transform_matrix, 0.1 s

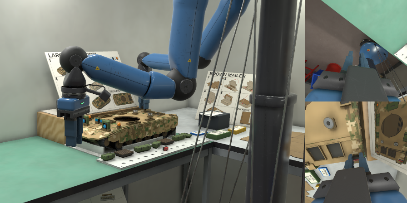R 589 -290 111, 0 0 -100, 99 -14 0, 20. L 276 482 155, 0 0 -100, 28 -96 0, 22. Base. Camera -486 1229 444, 55 -82 -16, -83 -56 3
right matrix: 0.135 0.991 -0.001 0.589 0.991 -0.135 0.001 -0.290 0.001 -0.002 -1.000 0.111; gripper: 0.020
left matrix: 0.960 0.279 0.004 0.276 0.279 -0.960 0.002 0.482 0.005 -0.001 -1.000 0.155; gripper: 0.022
base: 0.000 0.000 0.000

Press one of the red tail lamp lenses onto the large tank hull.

right matrix: 0.135 0.991 -0.002 0.589 0.991 -0.135 0.001 -0.290 0.001 -0.002 -1.000 0.110; gripper: 0.031
left matrix: 0.960 0.279 0.005 0.276 0.279 -0.960 0.002 0.482 0.005 0.000 -1.000 0.155
